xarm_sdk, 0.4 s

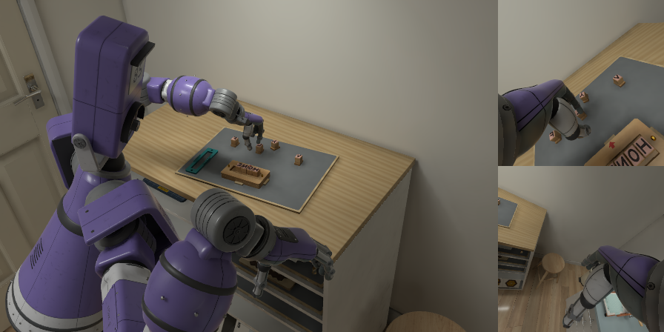R 292 -451 328, 0 0 -100, 100 0 0, 96, tips 15 -12 123, 21 106 124, 4 106 125, -13 107 122. L 552 273 82, -1 0 -100, -91 -41 1, 15, tips 16 -25 124, 15 -68 126, 7 -43 74, -10 -40 66. Base. Camera 52 -919 961, 30 74 -60, 90 -42 -7
right.set_servo_cartesian([291.5, -451.2, 328.4, -180.0, 0.0, 90.0])
right.set_gripper_position(850)
right.move_thumb(14.9, -12.0, 123.1)
right.move_index(21.1, 105.6, 124.2)
right.move_middle(3.9, 106.3, 125.3)
right.move_ring(-12.5, 106.7, 121.6)
left.set_servo_cartesian([552.3, 273.1, 81.8, 179.5, 0.2, -65.6])
left.set_gripper_position(133)
left.move_thumb(15.5, -25.4, 124.4)
left.move_index(15.0, -67.9, 125.5)
left.move_middle(6.7, -43.1, 74.0)
left.move_ring(-9.9, -40.0, 65.8)
base.move(0.0, 0.0, 0.0)

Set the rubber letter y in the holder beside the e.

right.set_servo_cartesian([291.5, -451.2, 328.7, -180.0, 0.0, 90.0])
left.set_servo_cartesian([621.1, 311.4, 76.9, 180.0, 0.1, -73.8])
left.set_gripper_position(129)
left.move_thumb(15.7, -25.2, 124.4)
left.move_index(15.3, -67.6, 125.5)
left.move_middle(6.6, -43.2, 73.9)
left.move_ring(-9.9, -40.1, 65.0)
